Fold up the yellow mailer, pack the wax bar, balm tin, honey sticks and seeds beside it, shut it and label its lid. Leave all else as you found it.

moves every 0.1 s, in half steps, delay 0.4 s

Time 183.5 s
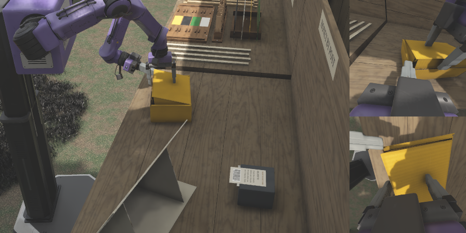C534 R484724651504600501600496502093e450616594 L477726675592532477476499403000e451630708

R497522500 L501498498
R499512502500500503500 L500486497
R497494500 L501474496
R497478500 L505466496502498501500
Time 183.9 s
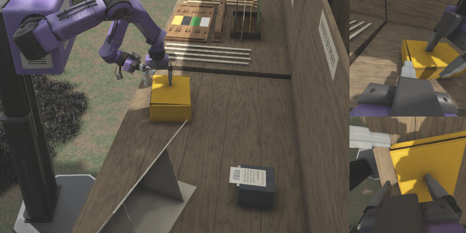C534 R481728651501600500600499502092e451618595 L477726675592533477476499403000e451630708

R497452500 L511466498
R500432500 L516468499
R498442499 L513476500
R500464500
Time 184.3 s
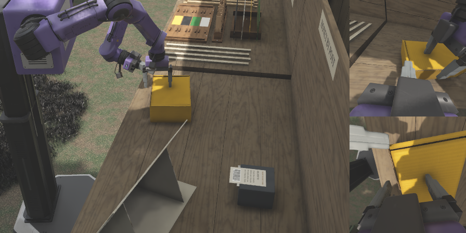C534 R481728651501600500600499502092e450618595 L477723675591534478477500403000e450626709

R500486500
hold
hold
hold
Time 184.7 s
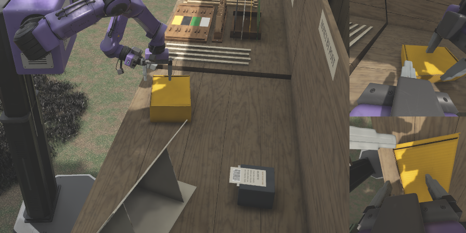C534 R481719651500600500600500502092e449613593 L479718675592534479477500403000e449621710

R510482460485480506485 L545488503500504513500
R522466419469458512474 L582480506501510526500
R536458387458442516500 L590478499507522538500
R544462376453436520492e511508476 L562484491513534542500
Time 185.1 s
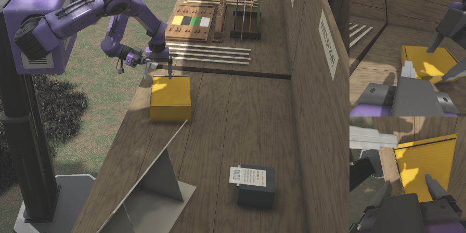C534 R481718651500600500600500502092e449612593 L479718675592534479477500403000e449621710

R550470372450432520500e511516481 L533490482519546541500
R554478370450432520494 L518494479522550541500
R558484371449430519500 L512498477525554541500
R560490372449432519494 L514498478529554539500
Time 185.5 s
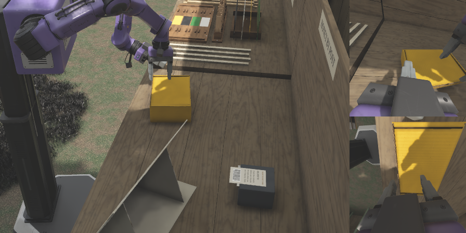C534 R485713637496598481596509526058e450612589 L491716675583548471468499405000e442609716

R561494374449432519500 L514498478531554535500
R561496374449432519496 L514498478532554534500
R558500374449430519500e511520481 L515498479535552531500
R557504373449430519500 L515498479537552527500
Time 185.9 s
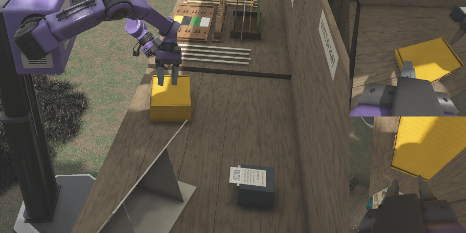C534 R494710617498589455579530554046e452615587 L494715671560568458443500418000e436601719

R554508373449430519500 L515498479539554524500
R554512373450432520495 L514496478541554523500
R553514375450432520500e510516460 L515496476543554519500
R554516373450430520500e510516453 L513496475543554517500
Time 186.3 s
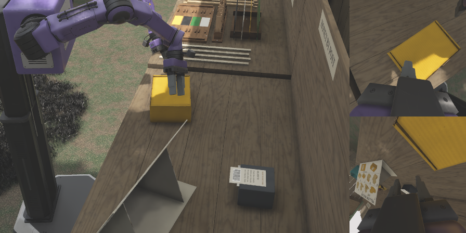C534 R505710595512572432548556568042e453618585 L497714666532585459420501440000e436605725

R554518370449430519500e509516447 L515496474545554513500
R556522367450430520496e507516443 L515498474544554511500
R558528364451432519500e507522440 L515498474544552508500
R562532362454436518500e505526439 L513498475542550507500
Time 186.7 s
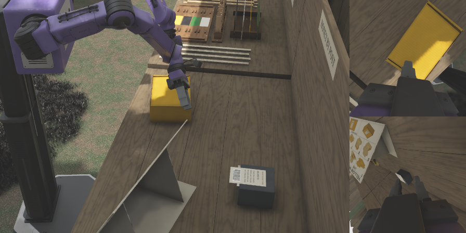C534 R512712578530557423520575563037e455620579 L499714663514595471407503463000e441610721

R564536363457440518500e505534439 L510496483532536504500
R563540365460444517500e503538442 L506498489
R562540369464448515500e502544447 L502498497507508500500
R559540377466452515500e500546453 L500500500
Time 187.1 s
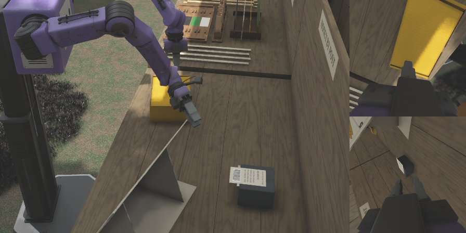C534 R522716557553540425492590543033e456623570 L502714659504600492400503492000e446612708

R549534397472458511500e500544460
R538526419478468509500
R524518448485478506500
hold
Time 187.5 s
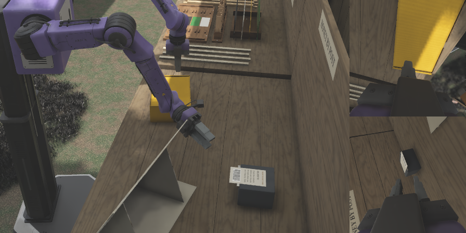C534 R532722536569531435475595519033e457630562 L502713658502600500400502501000e447613703

hold
hold
hold
hold
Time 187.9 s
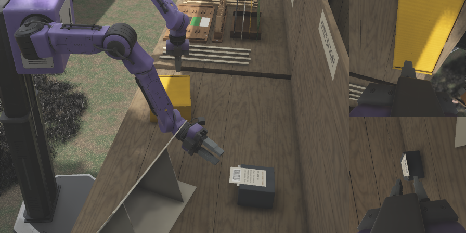C534 R537725526577528443470595505033e457635558 L503713658502600500400502501000e447613703

R524508478503502500500
R547514457
R559518444
R555518446
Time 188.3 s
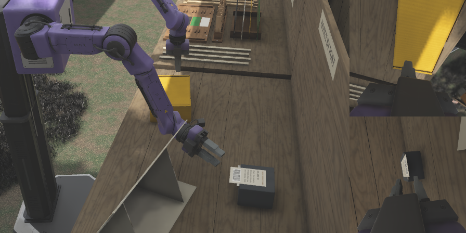C534 R537725526577528443469595505033e457635558 L502713658502600500400502501000e447613703

R537514460
R522508477
R510502490
R505496496500500500489
